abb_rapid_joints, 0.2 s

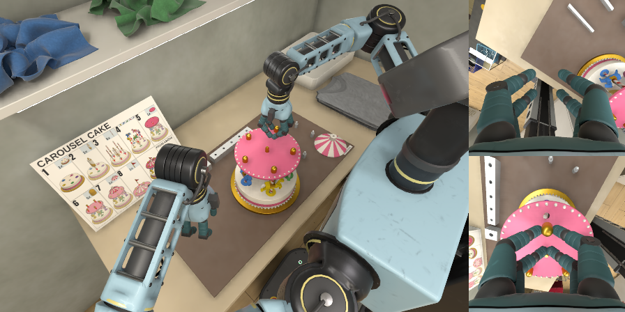R joints 115 47 -104 121 -73 85 59, 387 -136 1092, 0 0 -100, -98 -22 -1, 12, tips 18 -14 131, 19 15 131, -19 7 128, -19 -6 128. L joints 95 68 -75 133 -75 102 7, 342 221 1118, 0 0 -100, 51 -86 0, 32, tips 19 24 131, 19 -24 131, -19 -24 131, -19 24 131. Torso joints 759. Base. Camera 108 334 1664, 43 -44 -79, -76 -65 -6
T_ROB_R: MoveAbsJ [115.3,46.5,-104.1,121.0,-73.2,85.0,58.9], vmax, fine, tool0;
T_ROB_R: g_MoveTo 12.4;
T_ROB_R: Set_thumb [18.4,-13.6,130.6];
T_ROB_R: Set_index [18.6,15.0,130.6];
T_ROB_R: Set_middle [-18.6,6.8,127.8];
T_ROB_R: Set_ring [-18.6,-5.9,127.7];
T_ROB_L: MoveAbsJ [94.9,68.3,-75.4,132.8,-75.4,102.5,7.1], vmax, fine, tool0;
T_ROB_L: g_MoveTo 32.0;
T_ROB_L: Set_thumb [18.5,24.0,130.7];
T_ROB_L: Set_index [18.6,-24.2,130.9];
T_ROB_L: Set_middle [-18.6,-23.8,131.2];
T_ROB_L: Set_ring [-18.6,23.9,131.1];
Set_torso [759.3];
Set_base [0.0,0.0,0.0];

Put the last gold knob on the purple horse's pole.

T_ROB_R: MoveAbsJ [114.4,49.3,-104.5,121.4,-74.0,83.9,56.6], vmax, fine, tool0;
T_ROB_R: g_MoveTo 0.0;
T_ROB_R: Set_thumb [18.5,-5.5,127.8];
T_ROB_R: Set_index [18.6,2.1,125.7];
T_ROB_R: Set_middle [-18.6,1.9,126.1];
T_ROB_R: Set_ring [-18.6,-2.1,126.0];
T_ROB_L: MoveAbsJ [94.9,68.2,-75.4,132.8,-75.4,102.5,7.2], vmax, fine, tool0;
T_ROB_L: Set_thumb [18.5,24.3,130.9];
T_ROB_L: Set_index [18.6,-24.6,131.0];
T_ROB_L: Set_middle [-18.6,-23.6,131.2];
T_ROB_L: Set_ring [-18.6,24.2,131.1];
Set_base [0.0,0.1,0.0];
